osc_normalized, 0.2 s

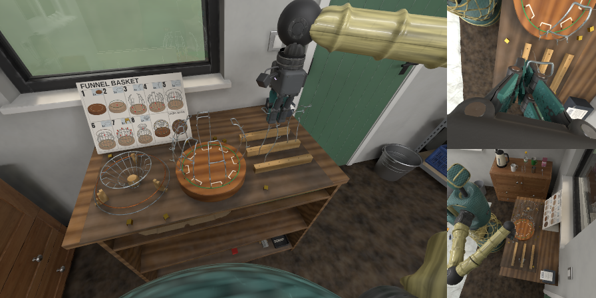R 565 -240 1136, 0 1 -100, 100 4 0, 1. Base. Head -9 44. Camera 131 -14 1458, 71 -11 -70, -16 -99 0

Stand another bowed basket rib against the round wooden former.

[-0.052, 0.219, -0.003, -0.009, 0.001, -0.404, 1.00, 0.000, 0.000, 0.000, 0.000, 0.000]
